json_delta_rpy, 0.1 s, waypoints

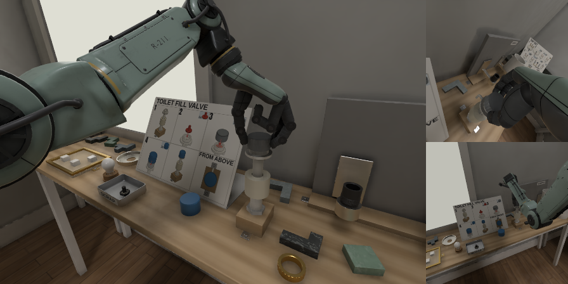R 678 14 240, 0 1 -100, 57 -82 -1, 44, tips 18 24 148, 31 87 150, 8 86 149, -14 51 67. Base. Camera 298 -230 416, 64 67 -38, 71 -70 -4

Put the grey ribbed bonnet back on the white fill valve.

{"arm": {"position": {"x": 1.5, "y": 0.0, "z": 0.1}, "rotation": {"roll": -0.7, "pitch": 0.2, "yaw": -20.5}, "grip": 0.25, "thumb": {"thumb_x": 2.0, "thumb_y": 10.0, "thumb_z": -1.0}, "index": {"index_x": -1.0, "index_y": -5.0, "index_z": -1.0}, "middle": {"middle_x": 0.0, "middle_y": -3.0, "middle_z": -1.0}, "ring": {"ring_x": 0.0, "ring_y": -0.1, "ring_z": -0.3}}, "base": {"forward": -1.1, "left": 0.0, "turn_left": 0.0}}
